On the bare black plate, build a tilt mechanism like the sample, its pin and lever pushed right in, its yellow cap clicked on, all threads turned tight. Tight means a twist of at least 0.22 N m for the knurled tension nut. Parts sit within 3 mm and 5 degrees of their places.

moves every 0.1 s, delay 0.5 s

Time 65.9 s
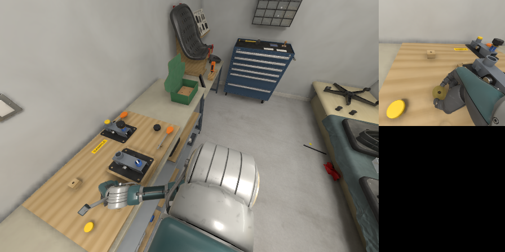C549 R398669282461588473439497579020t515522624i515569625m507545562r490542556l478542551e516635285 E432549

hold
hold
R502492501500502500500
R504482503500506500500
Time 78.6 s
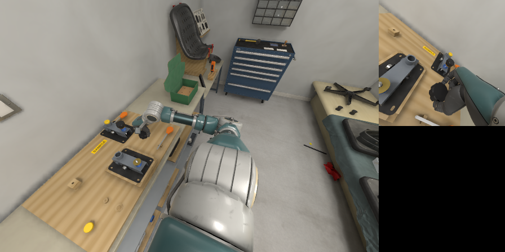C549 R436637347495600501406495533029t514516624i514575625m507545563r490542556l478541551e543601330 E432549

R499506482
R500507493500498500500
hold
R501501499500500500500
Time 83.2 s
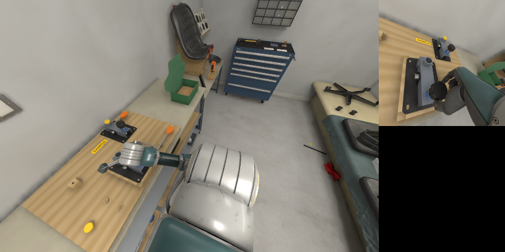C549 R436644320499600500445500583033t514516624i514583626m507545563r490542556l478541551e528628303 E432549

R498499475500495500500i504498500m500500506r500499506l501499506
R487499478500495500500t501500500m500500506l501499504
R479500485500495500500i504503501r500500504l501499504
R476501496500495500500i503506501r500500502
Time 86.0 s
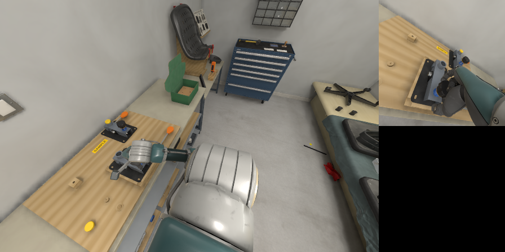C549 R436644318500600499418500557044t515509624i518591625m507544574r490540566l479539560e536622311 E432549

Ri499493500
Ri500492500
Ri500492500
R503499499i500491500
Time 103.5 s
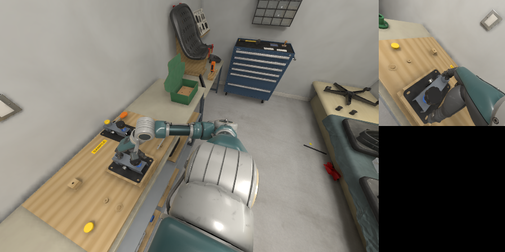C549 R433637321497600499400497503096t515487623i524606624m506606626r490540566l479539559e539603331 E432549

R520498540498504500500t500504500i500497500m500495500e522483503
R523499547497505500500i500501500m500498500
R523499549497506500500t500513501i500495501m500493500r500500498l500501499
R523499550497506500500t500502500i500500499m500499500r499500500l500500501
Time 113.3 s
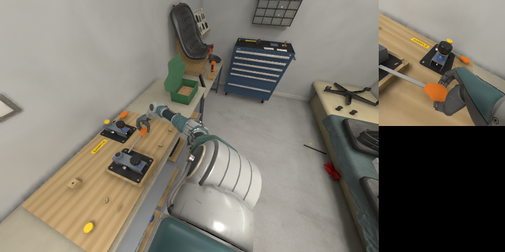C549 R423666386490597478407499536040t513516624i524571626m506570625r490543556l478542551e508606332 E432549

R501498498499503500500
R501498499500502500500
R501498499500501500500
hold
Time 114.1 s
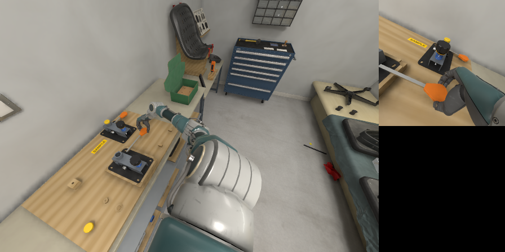C549 R423666386490597477409500541040t514516624i524571626m506570625r490543556l478542551e509606332 E432549

R498498490
R498499489
R499499490t506536489
R498499492
R498499493e500498501
R499499494
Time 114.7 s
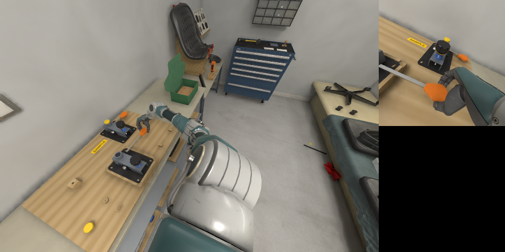C549 R423666385490597476409500541040t514516624i524571626m506570625r490543556l478542551e510606331 E432549

R499498494
R499499494
hold
hold
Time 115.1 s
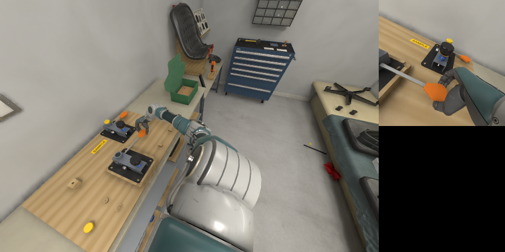C549 R422666382490597476409500541040t516516624i524572626m506570625r490543556l478542551e511607331 E432549

Rt503536489
hold
hold
R501499499
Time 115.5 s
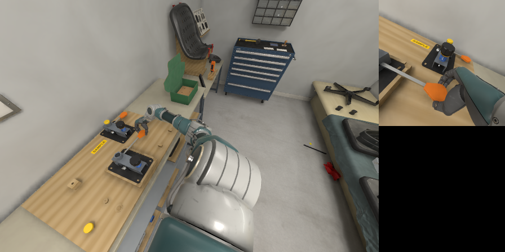C549 R422666381490597477409500542040t516516624i523572626m506570625r490543556l478542551e512607331 E432549

R502499502
R503498506
R504498508
R504498507
R504499505
hold
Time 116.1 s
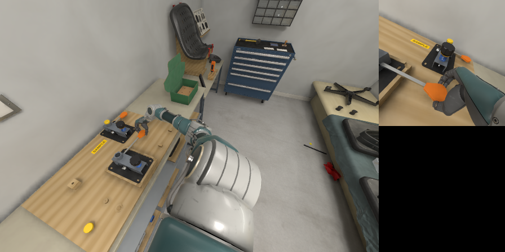C549 R422666382490597476409500541040t515516624i524572626m506570625r490543556l478542551e511607331 E432549

hold
hold
hold
hold
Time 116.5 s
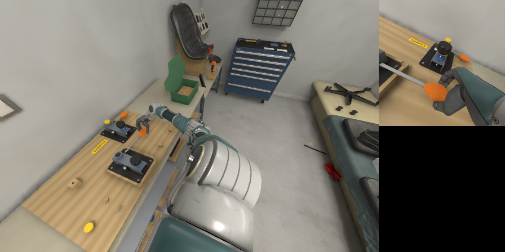C549 R423666385490597476409500541040t515516624i524572626m506570625r490543556l478542551e510606332 E432549

R500498499500499500500
R499498500501497500500
R499498501501497500500
R500498501500497500500
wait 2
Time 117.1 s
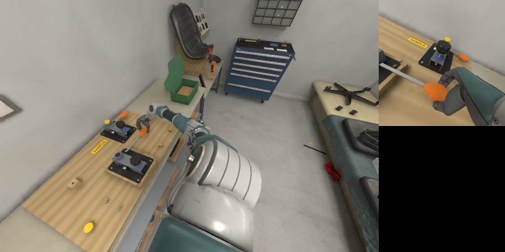C549 R423666385490597476409500541040t515516624i524572626m506570625r490543556l478542551e509605332 E432549

hold
hold
hold
R499499494
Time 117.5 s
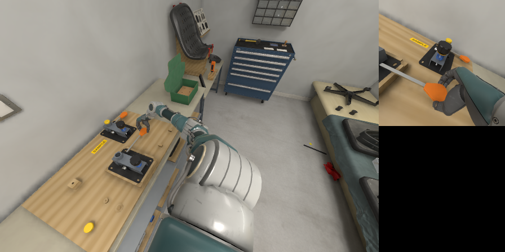C549 R423666386491597476407500537040t515516624i524572626m506570625r490543556l478542551e507605333 E432549

R497499490
R497499489
R497498490
R498498492
R498499493
R499499494
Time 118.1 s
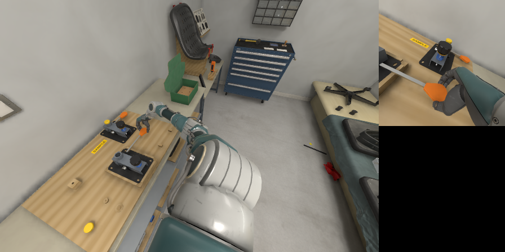C549 R423666385491597476407500537040t515516624i524572626m506570625r490543556l478542551e508605332 E432549

R499499494
hold
hold
hold
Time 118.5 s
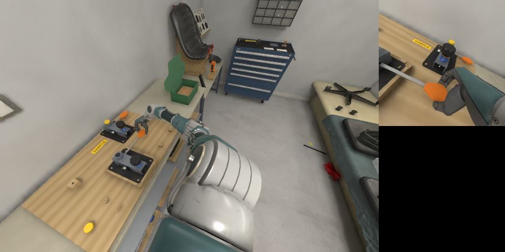C549 R421666382491597476407500537040t515516624i524572626m506570625r490543556l478542551e509606332 E432549

hold
hold
R500498495t503539488i498478493m500483494
R500498493501500500500t503540488
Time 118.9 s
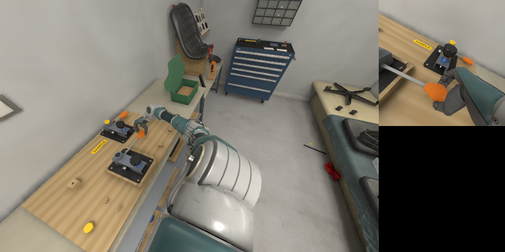C549 R421666381491597477407500537040t515516624i524572626m506570625r490543556l478542551e509606331 E432549

R498499488t504540487m500482494
R496499482i497478493
R494499479
R493499478
R493499478
R493500479
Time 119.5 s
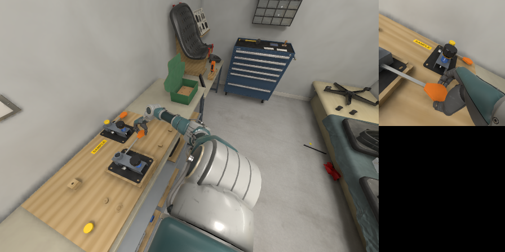C549 R420666380491597478407500538040t514516624i524571626m506570625r490543556l478542551e511607330 E432549

R494500481499500501500
R496499483
R497499485
R497500486499500500500
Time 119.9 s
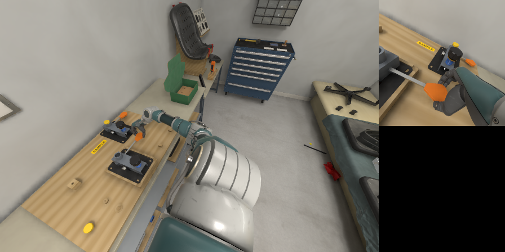C549 R418666373491597478408500538040t514516624i524571626m506570625r490543556l478542551e513609329 E432549

R497500486
R497499486
R497499487
R497500487
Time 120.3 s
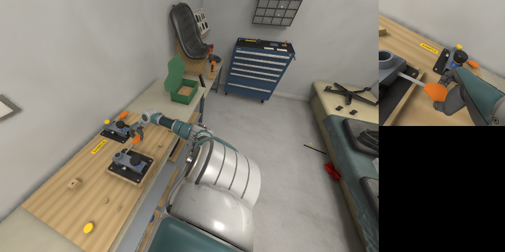C549 R416666368490597478408499539040t514516624i524571626m506571625r490543556l478542551e514610328 E432549

hold
R498500488t507540488m500481493
hold
R498500488498499500500t506540487i498479494m500480492
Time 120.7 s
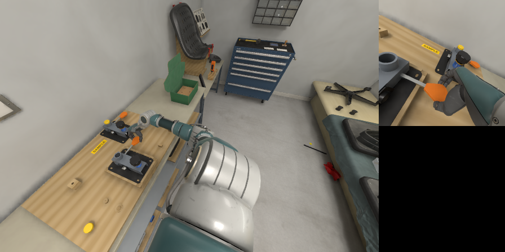C549 R416666366490597479408499540040t513516624i524571626m506571625r490543556l478542551e515611327 E432549

hold
hold
hold
R500499494499499500500t504525495i499487497m501488496
R501498498500500500500t501504500i500498500m500498500
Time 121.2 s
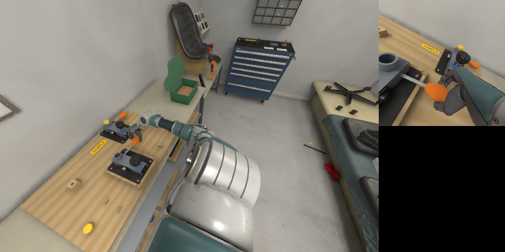C549 R415666365490597479409499540040t512516624i523571626m505571625r490543556l478542551e515611327 E432549

R501497498t500499500i500501500m500501500
Rt500499500i500501500m500501500
R501495499t501499500i500502500m500501500
R502491502t501498500i500503500m500501500
R502481503t502495499i500507499m501506499r500498502l500499502
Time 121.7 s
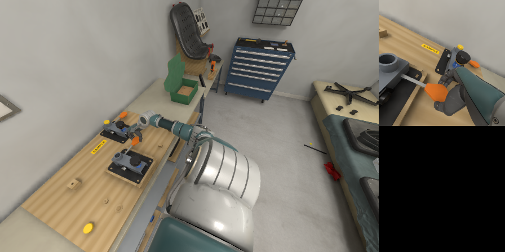C549 R416665366490597479409500541042t511515624i524572626m504572626r490543556l478542551e516611327 E432549

R502473501t502493499i500511499m501512499r500499503l500499503
R500468489499501501500t502492500i500512500m501513500r500498507l501497504
R497468475498502501500t502495500m501508500l501499505
R494470463498502501500t501498501r500500503
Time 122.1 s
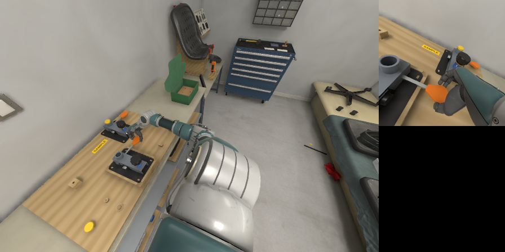C549 R416664367490597478409500541046t512513624i524574626m504574626r490543556l478542551e516610329 E432549

R491475455497502501500r500500502l500500503
R490483450497503501500t500501500r500500502
R490489448497503501500r500500502l500500502
R490495446497502501500r500500502
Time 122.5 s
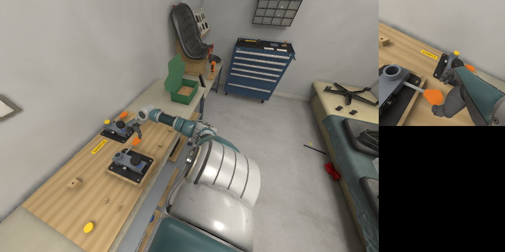C549 R416651363489597477409499542068t514505624i524587626m506588625r490540562l479539556e519608331 E432549

R490498445497502502500
R490499445497503502500
R490500445497503501500
R489500445497502501500
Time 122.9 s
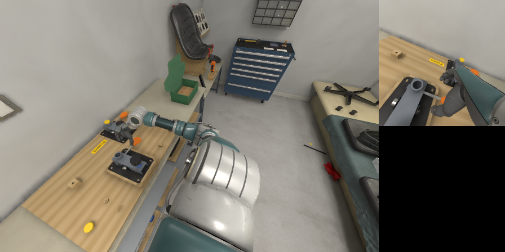C549 R412643343486596474411499546068t515505624i524588626m506588625r490540565l478539559e521611328 E432549

R489500445497502502500
R489500445497502502500
R490500446497503501500
R490500446497503501500
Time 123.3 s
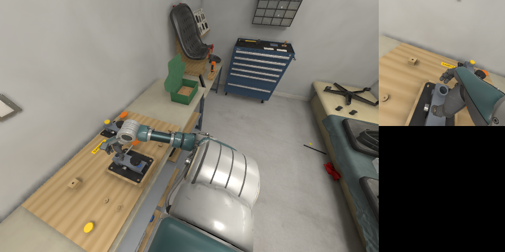C549 R407643320483594471413500550068t515505624i524588626m506588625r490540566l478539560e518618320 E432549

R490502446497502502500
R490509449497502502500
R491515452498503502500
R492524456498503502500
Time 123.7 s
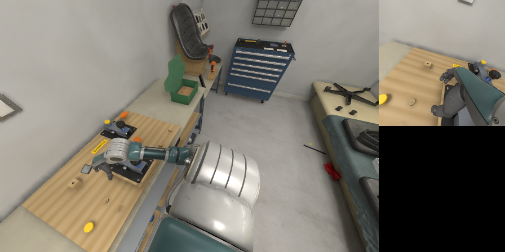C549 R401643295479592467415500553068t515505624i524588626m506588625r490540566l478539560e512626309 E432549

R493531460498502501500e501508474
R495533467498502501500e501503489
R496530473498502502500e501501495
R497522482e500501497
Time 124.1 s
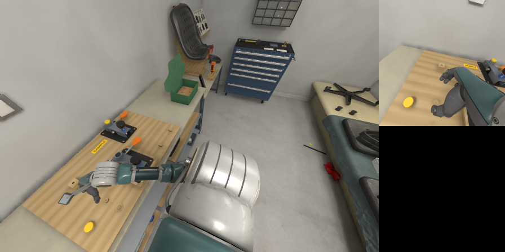C549 R397646276476591465417500556068t515505624i524588626m506588625r490540566l478539560e507632295 E432549

R499513488499501501500e499500499
R500505494
R500501497
hold
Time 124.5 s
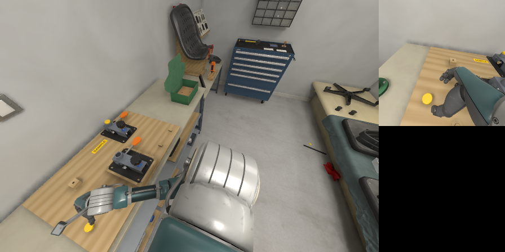C549 R395659262473589463419500559068t515505624i524588626m506588625r490540566l478539560e507634288 E432549

hold
hold
hold
hold
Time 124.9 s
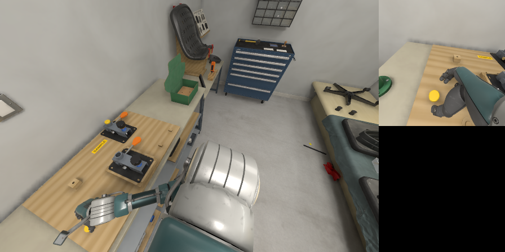C549 R394663259472588462420500559068t515505624i524588626m506588625r490540566l478539560e507634287 E432549

R501500500
R501501500
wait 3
R499503498t500506500i500496500m500495500
R498508497
R497513496t500506500i500496500m500495500
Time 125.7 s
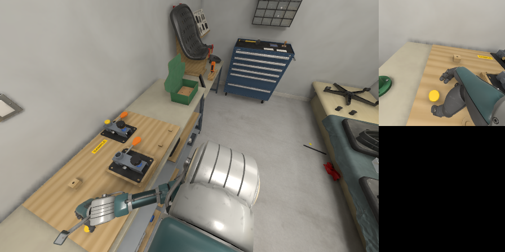C549 R394663259472588462419500559068t515505624i524588626m506588625r490540566l478539560e507634287 E432549

R497517495t500505500i500495500m500495500e495499504
R497518495500500499500t500504500m500495500e493497510
R497517496t500504500i500495500m500495500e494498506
R497512496t500504500i500495500m500495500
R499508496t500504500i500495500m500495500
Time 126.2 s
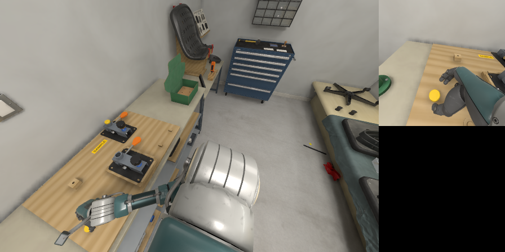C549 R393666259472588462419500559058t515511624i524584626m506583625r490540566l478539560e507635286 E432549

R500503498t500504500i500495500m500495500
Rt500503500i500494500m500495500
Rt500504500i500494500m500495500
Ri500494500m500495500
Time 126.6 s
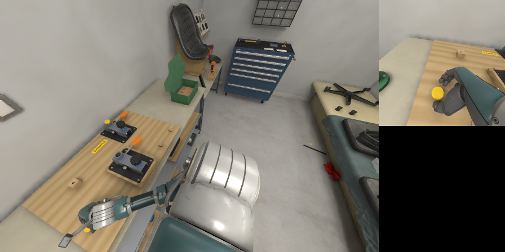C549 R392674257473589462419501559046t515516624i524578626m506577625r490540566l478539560e505634288 E432549

Rt500504500i500494500m500495500
Rt500499500i500499500m500495500
Rt500501500i500498500m500499500
Rt501506499i499496499m500499499
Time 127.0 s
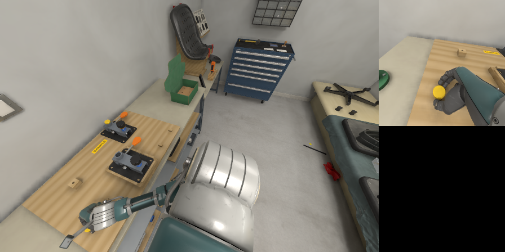C549 R392674257473589462419500559035t515520624i524571626m506570625r490540566l478539560e505634288 E432549

Rt501511498i499494498m500497498r500500497l501500498
Rt501513498i499493498m500495498
Rr500500497l501501497
Rt501508499i500495499m500498499r500500497
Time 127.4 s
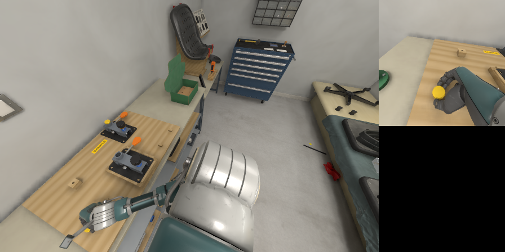C549 R392674257473589462419500559032t515520624i524568626m506567626r490540566l478539560e505634288 E432549

Rr500500497l500500498
Rr500500497l500500498
R500497499r500500497l500500498
R500494499
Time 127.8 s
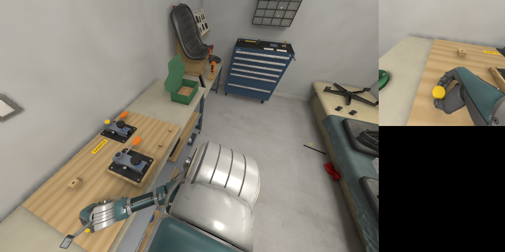C549 R392674257473589462419500559030t515522624i524567625m506566625r490540563l479540557e505634287 E432549

R500489499i499495499r500501498l500501498
R500484499
R501482499
R501482499r499501499l500501499
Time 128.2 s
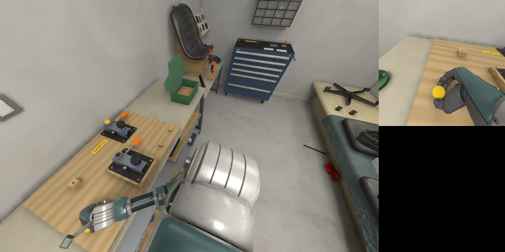C549 R392674257473589462419501559030t515522624i524567626m506567625r490540559l479540554e505634288 E432549

R500487499
R500492499
R500496498
hold
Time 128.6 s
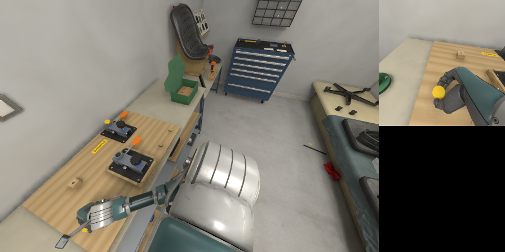C549 R392668257473589462419500559030t515522624i524567626m506567625r490541557l478541553e504634288 E432549

hold
hold
R501494503500501500500
R502486507500504500500
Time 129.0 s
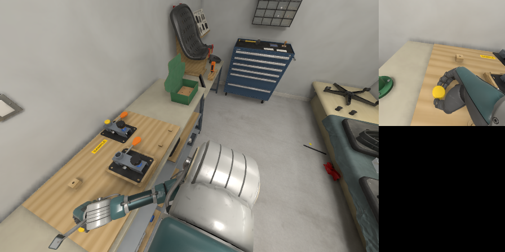C549 R392664257473589462419500559030t515522624i524567626m506567625r490542557l478542552e503634288 E432549

R504473514500508500500
R505464521499511500500e499498505
R506463528499512500500
R506469535500513500500t501510498r500501499
R507480541500514500500t501511498i499494499m500497500l500500499
